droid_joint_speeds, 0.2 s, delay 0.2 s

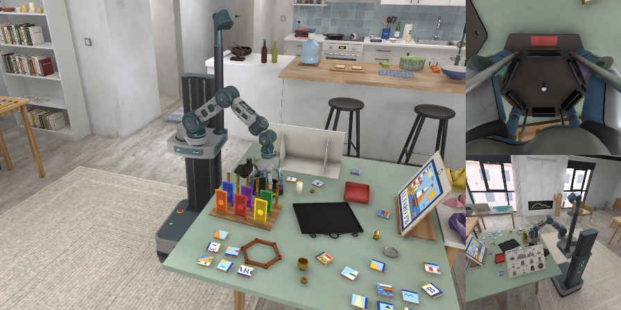R joints -40 -35 43 91 0 46 49, 300 532 831, 0 0 -100, 90 44 0, 141, tips 0 -79 157, 81 0 158, 0 82 158, -80 0 158. Torso joints 587. Base. Camera 1860 814 1801, -85 -25 -45, -28 96 0

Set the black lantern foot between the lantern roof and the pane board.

[0.00, 0.00, 0.00, 0.00, 0.00, 0.00, 0.00, 0.07, 0.000, -0.020, 0.000, 0.021, 0.000, 0.000, 0.000, 0.021, -0.001, -0.021, 0.000, 0.000, -0.001, 0.000, 0.000, 0.00]
